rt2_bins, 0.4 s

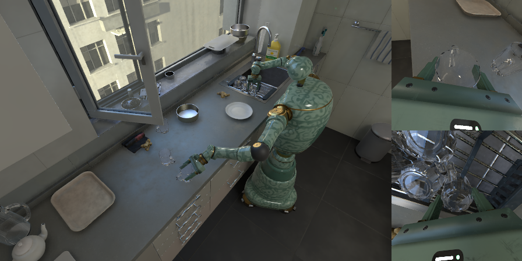R 503 -311 26, -1 0 -100, -79 -61 1, 69. L 332 769 69, 38 78 -50, 90 -44 0, 78. Base. Camera -216 1241 1137, 48 -52 -71, -75 -66 -3

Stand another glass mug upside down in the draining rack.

0 128 128 128 129 128 128 71 128 128 128 129 127 128 98 128 128 128
